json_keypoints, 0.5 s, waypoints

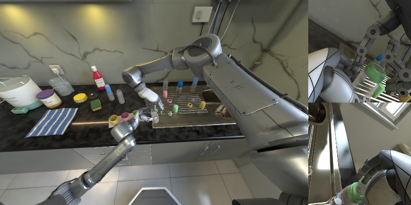R 551 -12 1007, -5 -7 -100, -53 -84 9, 53, tips 13 16 134, 26 85 135, 6 85 135, -11 44 71. L 550 -14 957, 20 -93 -31, -98 -21 1, 33, tips 14 -25 134, 24 -74 135, 7 -75 135, -11 -74 131. Camera 137 0 1469, 71 -2 -70, -3 -100 0
{"right": {"points": [557.4, -3.7, 1126.9, 570.0, 18.5, 1004.1, 531.6, -43.0, 1010.6], "thumb": [12.9, 16.0, 133.5], "index": [25.5, 85.1, 135.4], "middle": [6.4, 84.9, 135.3], "ring": [-10.9, 43.8, 71.0]}, "left": {"points": [526.4, 98.0, 993.5, 523.9, -19.3, 957.0, 576.0, -8.2, 956.7], "thumb": [14.4, -25.0, 133.5], "index": [24.5, -73.8, 135.2], "middle": [6.8, -75.1, 135.0], "ring": [-10.6, -73.6, 130.9]}}

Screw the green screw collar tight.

{"right": {"points": [559.0, -3.4, 1127.2, 531.7, 16.8, 1006.4, 573.7, -43.0, 1009.1], "thumb": [12.8, 16.1, 133.5], "index": [25.4, 85.5, 135.5], "middle": [6.4, 84.7, 135.3], "ring": [-10.9, 43.8, 71.1]}, "left": {"points": [526.6, 97.8, 993.6, 531.3, -18.0, 956.8, 569.1, -9.9, 956.7], "thumb": [10.4, -66.0, 117.5], "index": [22.8, -51.6, 128.0], "middle": [5.6, -62.2, 130.2], "ring": [-10.4, -66.7, 129.3]}}
